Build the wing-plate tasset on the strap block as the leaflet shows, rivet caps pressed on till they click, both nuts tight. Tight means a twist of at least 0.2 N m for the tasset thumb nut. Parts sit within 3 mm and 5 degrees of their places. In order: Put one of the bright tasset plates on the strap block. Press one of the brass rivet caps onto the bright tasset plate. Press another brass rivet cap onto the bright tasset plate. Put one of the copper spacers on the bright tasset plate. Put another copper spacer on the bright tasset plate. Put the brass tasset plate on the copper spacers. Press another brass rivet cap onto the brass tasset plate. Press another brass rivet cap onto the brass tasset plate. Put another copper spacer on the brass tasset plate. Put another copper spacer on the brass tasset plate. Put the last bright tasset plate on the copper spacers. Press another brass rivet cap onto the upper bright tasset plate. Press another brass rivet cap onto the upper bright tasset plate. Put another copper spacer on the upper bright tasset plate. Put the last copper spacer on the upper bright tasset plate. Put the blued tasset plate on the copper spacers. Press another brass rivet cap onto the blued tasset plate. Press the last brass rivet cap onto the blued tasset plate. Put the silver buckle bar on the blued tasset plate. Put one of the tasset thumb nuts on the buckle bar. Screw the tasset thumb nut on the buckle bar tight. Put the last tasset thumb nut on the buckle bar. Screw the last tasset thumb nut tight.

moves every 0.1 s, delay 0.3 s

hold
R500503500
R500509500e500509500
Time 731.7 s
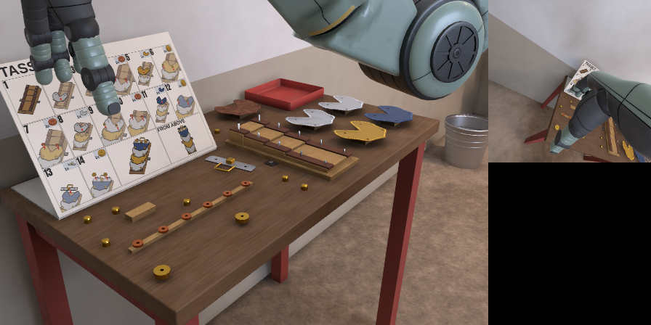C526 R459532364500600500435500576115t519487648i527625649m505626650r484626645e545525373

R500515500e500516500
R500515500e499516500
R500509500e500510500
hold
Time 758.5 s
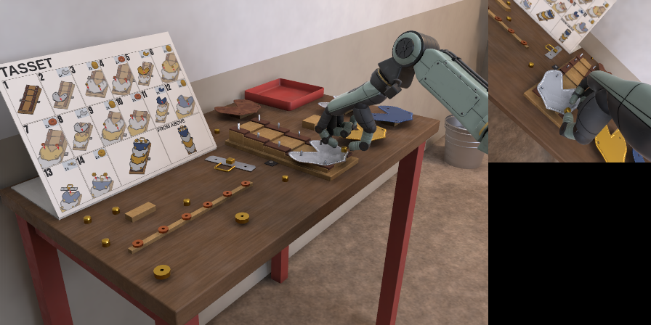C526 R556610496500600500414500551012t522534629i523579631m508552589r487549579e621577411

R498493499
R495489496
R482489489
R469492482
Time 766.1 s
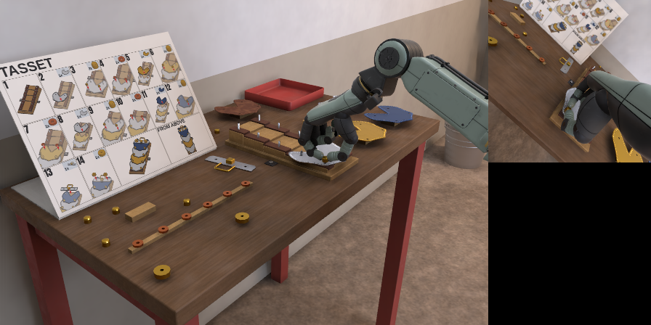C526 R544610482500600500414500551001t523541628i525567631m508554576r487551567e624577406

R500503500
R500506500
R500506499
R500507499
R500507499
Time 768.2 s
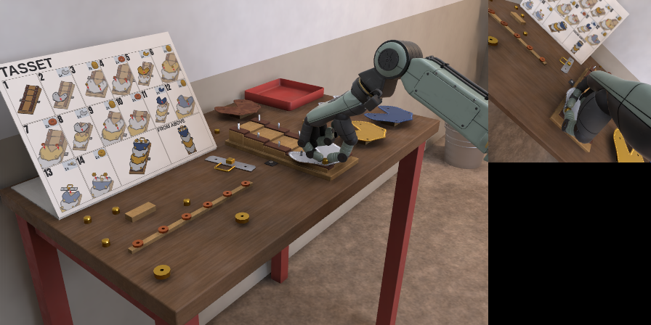C526 R543611481500600500414500551001t521541629i525567632m508554576r487551567e624577406

Rt500493500i499508499m500499504r500498504
Rt500493500i499509499m500498508r500497507
Rt500497501m500498509r500498509
Rt501500501m500500507r500499507
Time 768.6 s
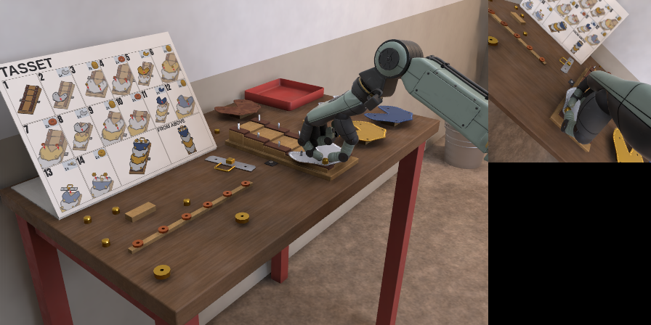C526 R544610481500600500414500551004t522539628i524569631m508554576r487551567e624577406

R500499500t501502500m500501505r500500505
Rt500501500r500500503
R500499500m500500502
R500498500r500500501
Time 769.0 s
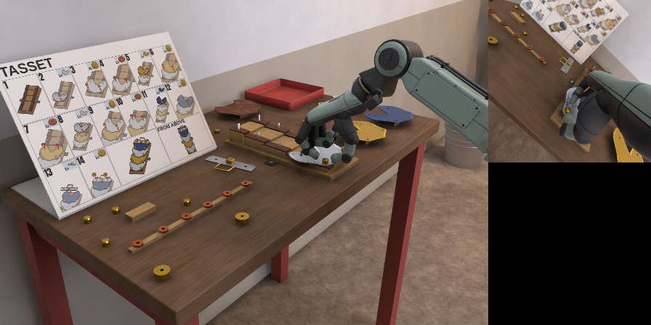C526 R544610481500600500414500551013t522534629i523578630m508552587r487548577e624577406

R498493500
R492489498
R477490493
R462494488t500499500i500501500
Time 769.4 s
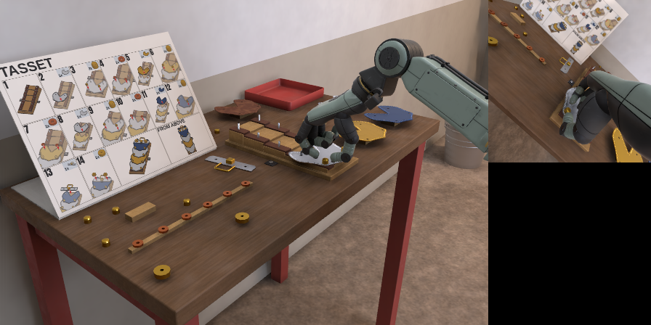C526 R544610481500600500414500551012t522534629i523578631m508552589r487548579e624577406

R453499485
R450502485
R450503485t500499500
R452503485
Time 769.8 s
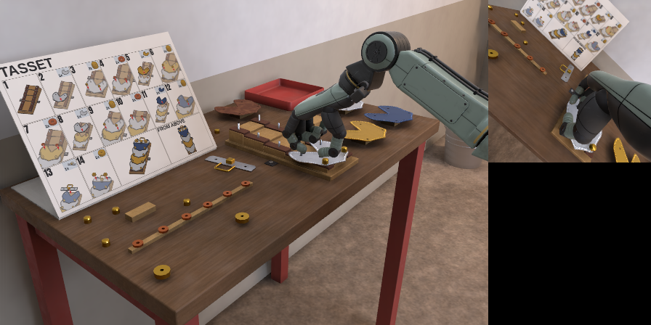C526 R531606478501600500414500552013t522534629i523579631m508552589r487548579e618576412

R459502487
R467502490
R478502493
R487501496
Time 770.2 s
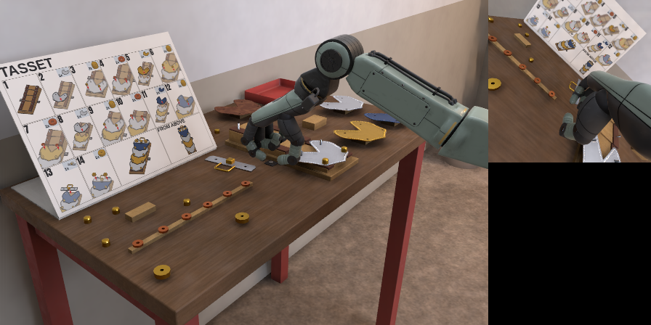C526 R512607472501600500414501552014t522533629i523579631m508552589r487548579e609575416

hold
R499500500
hold
hold
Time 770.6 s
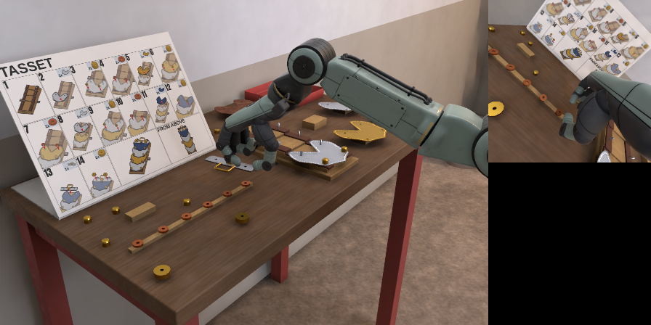C526 R501608469501600500414500551014t522533629i523579631m508552589r487548579e603574419

R499506498
R498511496
R499516496
R499518498t500502500i500498500
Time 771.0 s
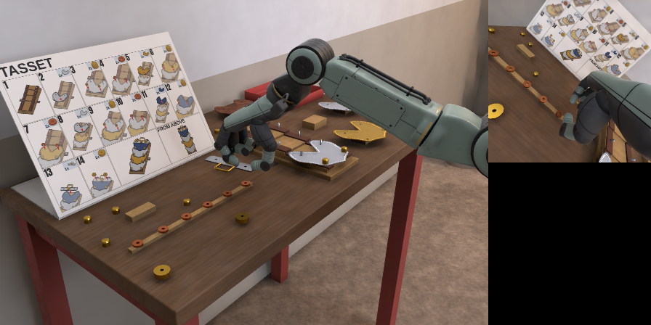C526 R501608468500600500414500551014t522533629i523579631m508552589r487548579e603574419

R500515499t500505500i500495500
R500509500
R500504500i500495500
Rt500502500i500495500
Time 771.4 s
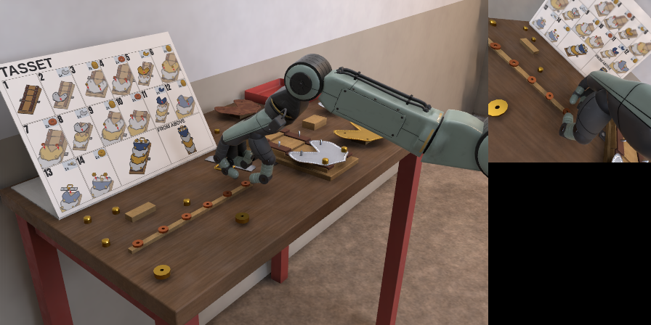C526 R500615467500600500414500551013t522534629i523578631m508552589r487548579e604574418

Ri501495500
Rt500502500i501495500
Rt500502500i501495500
Rt500500499i500498499
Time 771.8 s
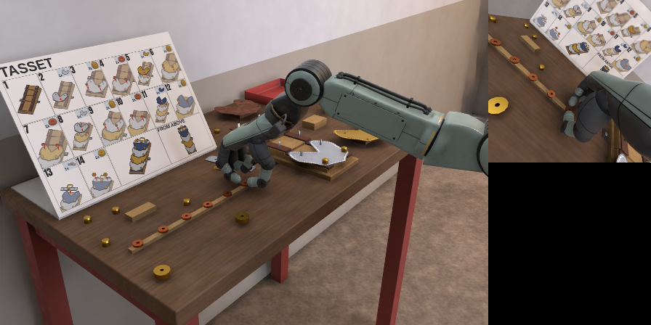C526 R500617467500600500414500551004t522539629i524571631m508552589r487548579e604575417

Rt500502498i500497498m500500497r500500497
Rm500500496r500500496
Rt501505498i501496498
Rt501504499m500500496r500500497
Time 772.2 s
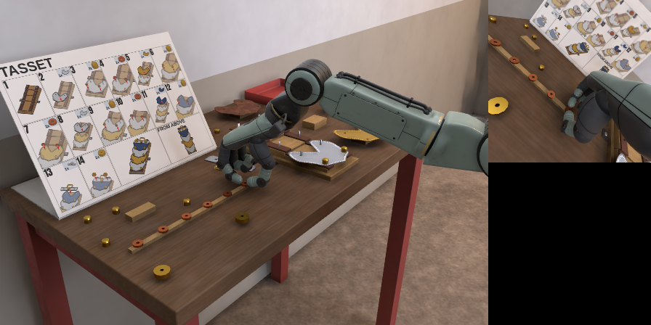C526 R500617467500600500414500551003t522538629i524569631m508552589r487548579e604575417

R500499500m500500496r500500497
R500494500m500500496r500500497
R501487501m500500496r500501497
R510479509500497500500
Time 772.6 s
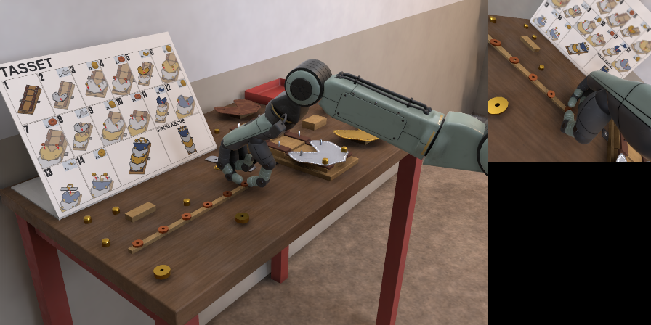C526 R500617467500600500414500551003t522539628i525569631m508553584r487548575e604575417

R521477519499495500500m500501497r500501498
R530483528499493500500
R535491533500491500500r500501498
R537496534500491500500
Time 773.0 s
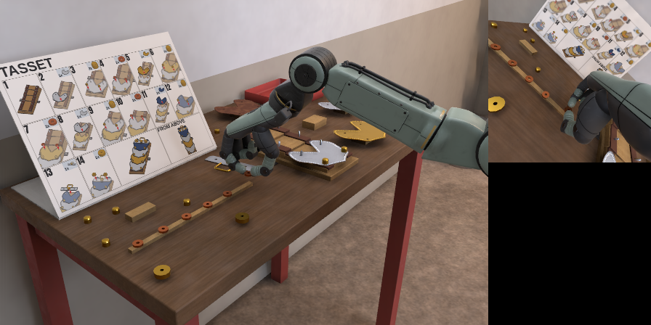C526 R503610470500600500413500549003t523539629i525569631m508553579r487549571e604574418

R538497534500491499500
R538497534500491499500
R537497534500491499500
R536498533500491499500
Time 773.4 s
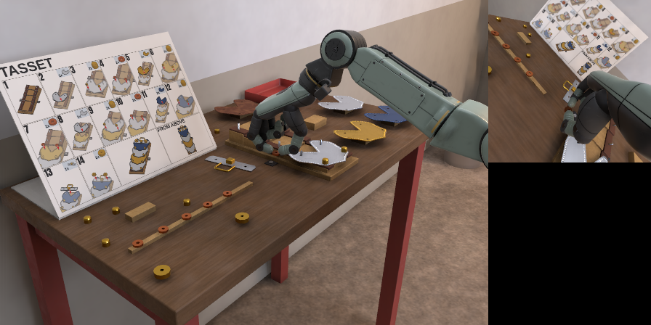C526 R519606484499600500407499537003t523539629i525569631m508554578r487550569e609575420

R534498532500492500500
R529500527500495499500
R523503521500497499500
R514505512500498499500
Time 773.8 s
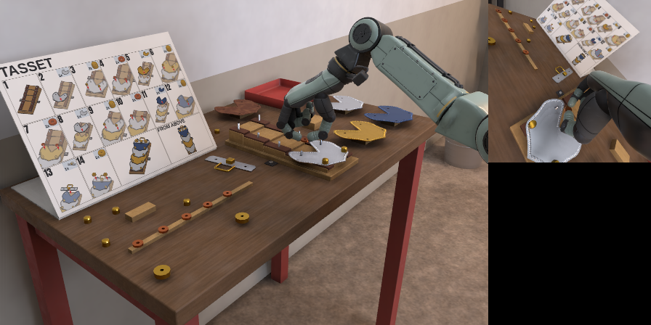C526 R535605499499600500403499524003t523539629i525569631m508554578r487550569e610574426

R506506505
R501504502
hold
hold
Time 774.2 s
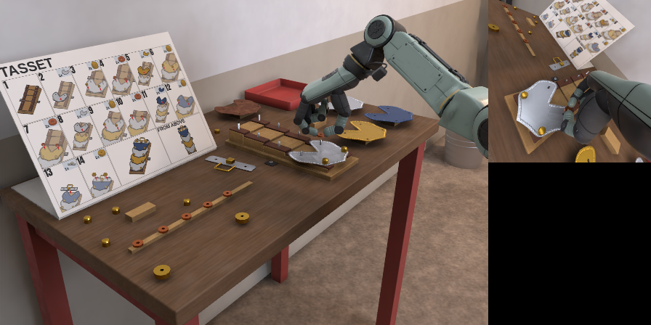C526 R544607506500600500402500519003t523539629i525569631m508554578r487550569e611573431

hold
R500502499
R500504499
R500504500
R500503500
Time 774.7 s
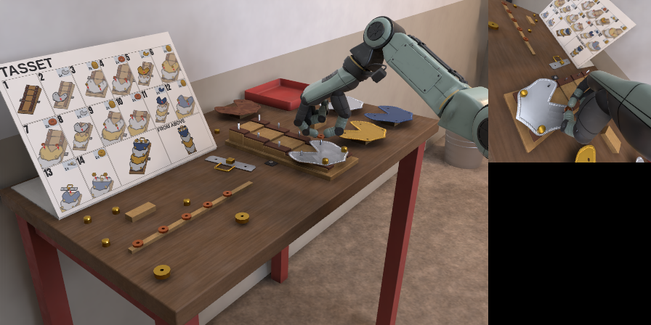C526 R544607507500600500402500519003t523539629i525569631m508554578r487550569e611573431

R500503500
R500503500
hold
hold
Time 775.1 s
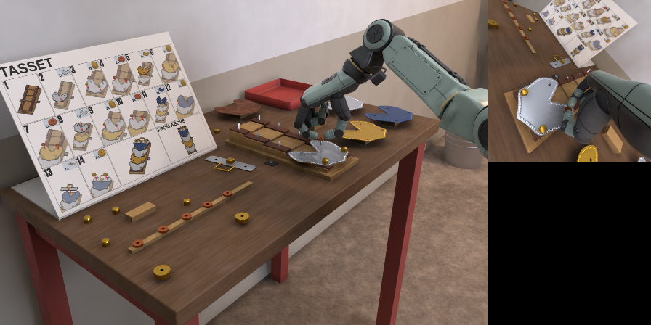C526 R544609506500600500402500519003t523539629i525569631m508554578r487550569e611573431

hold
hold
R500502500
R500504500
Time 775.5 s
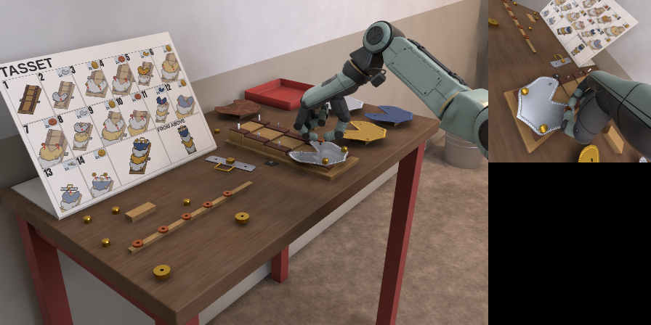C526 R544610506500600500402500519004t523539629i525569631m508554578r487550569e611573431

R500505500
R500503500
R500502500
hold
